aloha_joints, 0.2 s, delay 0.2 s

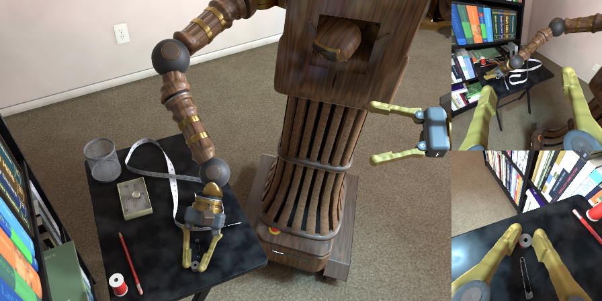R joints 73 33 70 78 12 39 96, 654 -214 235, 79 3 -61, 4 -100 0, 19. L joints 136 -7 -15 117 -91 93 -137, 421 93 522, 8 -97 -23, -91 -16 39, 100. Torso joints 289. Camera 1014 -31 1020, -66 -21 -72, -30 95 1
[2.378, -0.116, -0.269, 2.046, -1.591, 1.616, -2.396, 1.00, 1.273, 0.585, 1.223, 1.358, 0.207, 0.681, 1.679, 0.19, 0.289]

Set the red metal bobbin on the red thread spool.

[2.378, -0.116, -0.269, 2.046, -1.591, 1.616, -2.396, 1.00, 1.391, 0.609, 1.213, 1.336, 0.407, 0.766, 1.624, 0.11, 0.289]
